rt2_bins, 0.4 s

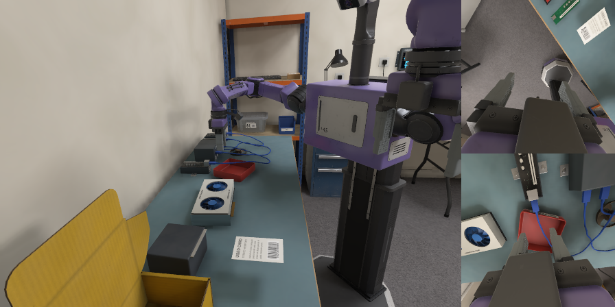R 409 -363 130, 1 1 -100, -62 -78 -1, 47. L 447 394 341, 0 0 -100, 0 -100 0, 94. Base. Camera 866 583 507, -43 -82 -37, -87 49 -6

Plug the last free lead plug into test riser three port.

0 116 137 151 127 127 128 119 128 128 128 128 128 128 0 128 128 128
